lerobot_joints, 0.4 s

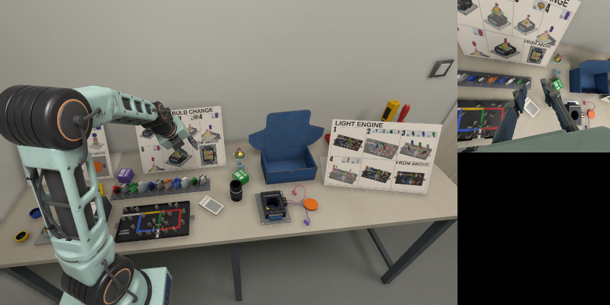R joints 28 11 15 119 -22 25 -19, 527 -160 262, 42 -22 -88, 30 -88 37, 38. Torso joints 440. Base. Camera -202 -294 896, 73 -2 -68, -8 -100 -5
{"j1.pos": 28.2, "j2.pos": 10.7, "j3.pos": 14.9, "j4.pos": 118.8, "j5.pos": -22.1, "j6.pos": 24.5, "j7.pos": -18.7, "grip.pos": 28, "t1.pos": 439.8, "forward.pos": 0.0, "left.pos": 0.0, "turn_left.pos": 0.0}

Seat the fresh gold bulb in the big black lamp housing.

{"j1.pos": 29.2, "j2.pos": 23.4, "j3.pos": 9.9, "j4.pos": 107.2, "j5.pos": -19.6, "j6.pos": 20.8, "j7.pos": -9.9, "grip.pos": 28, "t1.pos": 439.8, "forward.pos": 0.0, "left.pos": 0.0, "turn_left.pos": 0.0}
